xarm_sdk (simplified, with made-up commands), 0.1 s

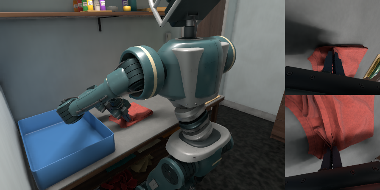R 356 106 39, 6 -46 -89, 14 -88 46, 4. L 497 137 38, 9 -53 -85, 13 -84 53, 4. Base. Camera -423 524 570, 76 -52 -40, -57 -82 -4
right.set_servo_cartesian([356.4, 106.3, 39.1, 152.4, 0.6, 8.5])
right.set_gripper_position(29)
left.set_servo_cartesian([497.2, 136.7, 38.1, 147.7, -0.3, 8.8])
left.set_gripper_position(30)
base.move(0.0, 0.0, 0.0)

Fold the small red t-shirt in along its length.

right.set_servo_cartesian([355.2, 108.8, 36.2, 154.2, 0.6, 8.5])
right.set_gripper_position(21)
left.set_servo_cartesian([496.0, 139.4, 36.3, 148.8, -0.2, 8.8])
left.set_gripper_position(0)
base.move(0.0, -0.2, 0.0)
